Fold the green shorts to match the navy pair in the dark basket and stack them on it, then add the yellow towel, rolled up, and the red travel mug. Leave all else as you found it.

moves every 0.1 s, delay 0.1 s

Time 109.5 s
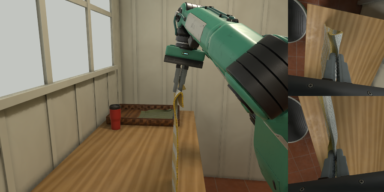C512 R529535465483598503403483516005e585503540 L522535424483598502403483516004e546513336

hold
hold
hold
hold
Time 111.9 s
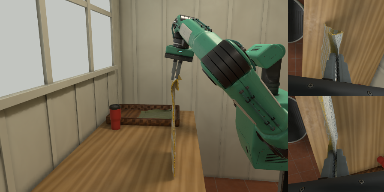C512 R536535533483598503403483516005e592503605 L529535493483598502403483516004e552513401

B505429500
B504432499
B504435499
B504439499
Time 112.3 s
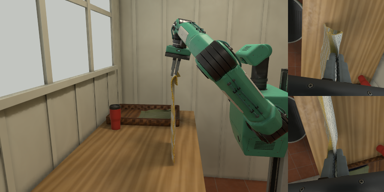C512 R539535567483598503403483516005e596503642 L532535526483598502403483516004e555513438

B504445500
B504451500
B503457500
B502465500
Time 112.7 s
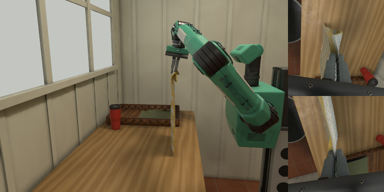C512 R541535588483598503403483516005e598503663 L534535548483598502403483516004e557513459

B502472500
B502479500
B501488500
hold
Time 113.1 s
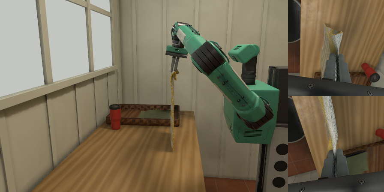C512 R542535598483598503403483516005e599503672 L535535557483598502403483516004e558513469

hold
hold
hold
hold
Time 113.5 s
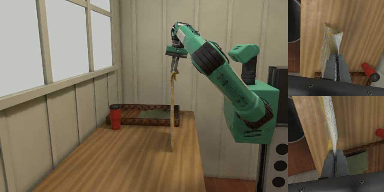C512 R542535597483598504403483516005e599503672 L535535556483598502403483516004e558513468

hold
hold
hold
hold
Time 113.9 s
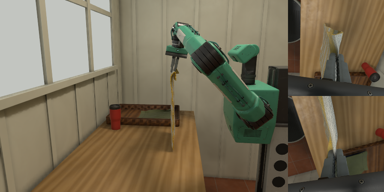C512 R542535597483598503403483516005e599503672 L535535556483598502403483516004e558513469

hold
hold
hold
hold
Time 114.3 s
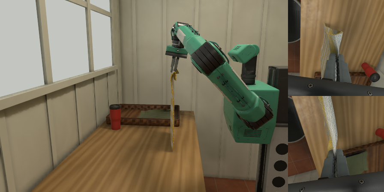C512 R542535597483598503403483516005e599503672 L535535556483598502403483516004e558513468

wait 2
R514500499499500499500 L514499499500500499500
R526500498 L527499498500500498500
R532499498499499498500 L533499497500500498500
R531498497500499498500 L533499497500500498500e507496495
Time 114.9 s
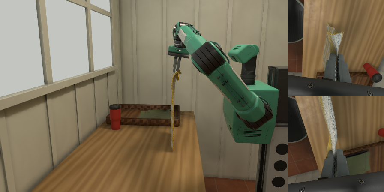C512 R549536596484599502403484516005e602503675 L542535556485599502403484516004e560512467

R528499497500500497500 L529500497500500497500e507496495
R527500497500500497500 L527501497500500497500e506497496
R526503497500500497500 L526504497500500497500e504499496
R524508497500500497500 L524508497500500497500e503500495
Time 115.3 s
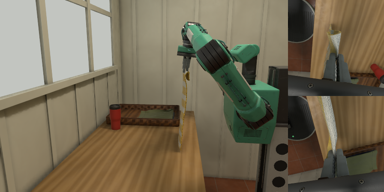C512 R560536595488599502402488516005e605502676 L554536554488599502402488516004e563510464

R515516499 L515516498
R502523500500500498500e496506505 L503523499
R488526502e491508503 L489526502499500499500
R480525503 L480525503
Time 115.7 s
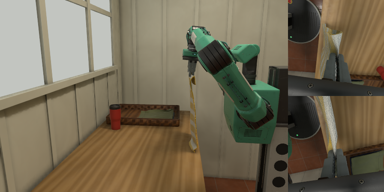C512 R564544594491600502402491516005e604503678 L558544553490600502402490516004e561513463

R477524503 L476524503
R477523503 L477523503
R476522503 L476522503e488512501
R475522504 L475522504e488512502
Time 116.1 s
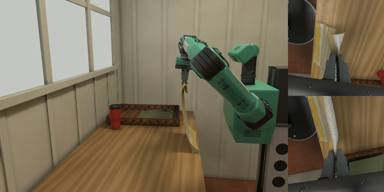C512 R555553596492600502402492516005e599507678 L549553555491600501402491516004e556518463

R474523504 L474523504e488513503
R474524504 L474524504e487514503
R474524504 L474523504e487514503
R474524504 L475523504e487514504
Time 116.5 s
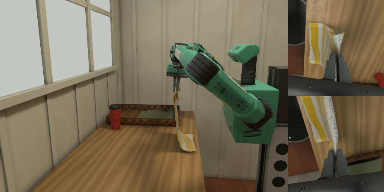C512 R543564598492600502402492516005e591513678 L536564557491600501402491516004e550524465

R474524504 L475524504e488514504
R474525504 L475525504e488515505
R475525503 L474525504501500500500e488515505
R475525504 L474525504
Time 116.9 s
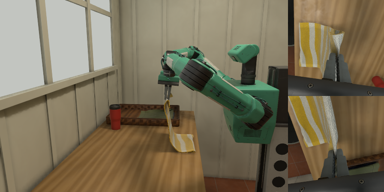C512 R531575600492600502402492516005e584518677 L525575559491600501402491516004e545530467

R475525504 L475525504
R475525504e485514495 L475525504
R474525504e485514494 L475525504
R474525503e484515494 L475524504
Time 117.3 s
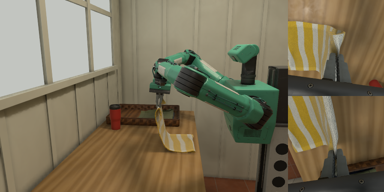C512 R522585601492600502402492516005e579523676 L515585561492600502402491516004e542535469

R475525503e484516494 L475524503
R475525504e484517494 L474525504
R475524504e485518494 L475524504
R475524504e485517492 L475524504
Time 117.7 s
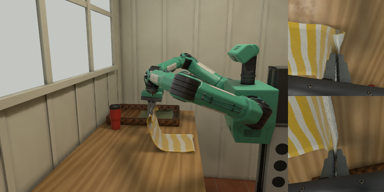C512 R509598603492600502402492516005e571531673 L502598563492600502402491516004e537542474

R476524504 L476523504
R476523503 L475523504
R476523503 L475523503e491514513
R476522504 L476522503e492513514
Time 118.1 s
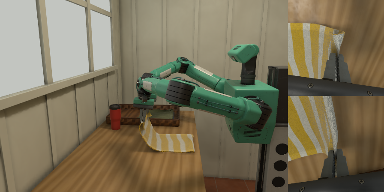C512 R499607605492600502402492516005e567536671 L493607564492600502402492516004e534547477

R476522504499500501500 L477521504500500501500e492514514
R477521503500500502500 L477521504500500502500e492515514
R477520503 L477521504e493515513
R478520503500500502500 L477520503501500502500e493515514
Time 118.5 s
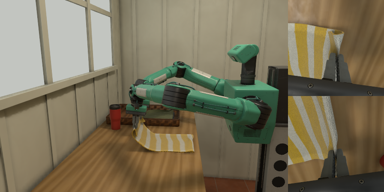C512 R487618607491600502402490515005e560545666 L481618566490600502402490516004e530554484

R478520503 L478519503
R478519504500500502500 L478518503500500502500
R479519503 L478518503500500502500
R480518503500500502500 L479518503500500502500
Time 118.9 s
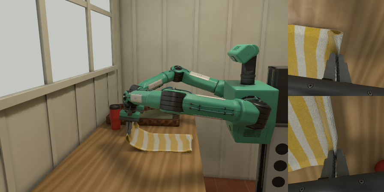C512 R479626608489599502402489515005e557550663 L472626567489599502402489516004e528558488

R480517503 L480517503500500502500
R480517504 L481516503500500502500
R481516503500501502500 L481515503
R483514502 L482515503500500502500
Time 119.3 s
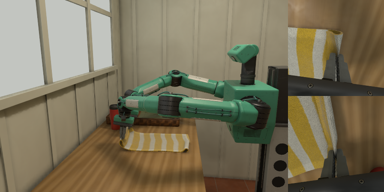C512 R469635610488599502402488516005e553560657 L462635569488599502402487516004e526566496

R491508501 L489508502
R498502500
hold
hold
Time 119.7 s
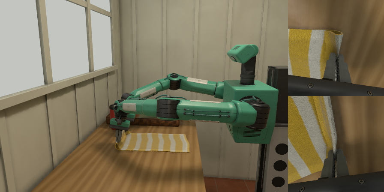C512 R465638611487599502402486516005e552562655 L458638570486599502402486516004e526568498

hold
hold
R500499501 L501499501
L501499501e500499505
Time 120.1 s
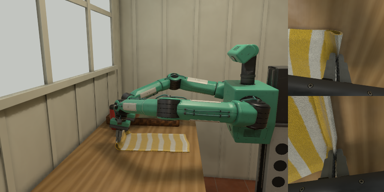C512 R465638611487599502402486516005e552562655 L458638570486599502402486516004e526568498

R501499501
hold
hold
hold
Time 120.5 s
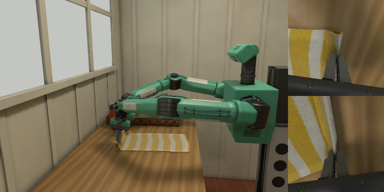C512 R465638611487599502402486516005e552562655 L458638570486599502402486516004e526567498

R502499500501499503500 L502499501501499503500
R503499500501499506500 L504499501501499506500
R504499500501499508500 L506499500501499507500
R505499500501499508500 L507499500501499507500
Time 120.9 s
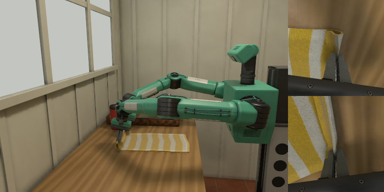C512 R465638611481598503403481515005e552561657 L459638570481598503403481515004e526566496

R504499500501499508500 L507500499501498508500
R504500501501499508500 L507500499501498509500
R505500500501498509500e504493507 L507500500501499509500
R506499500501498509500e505491507 L508500500501499508500
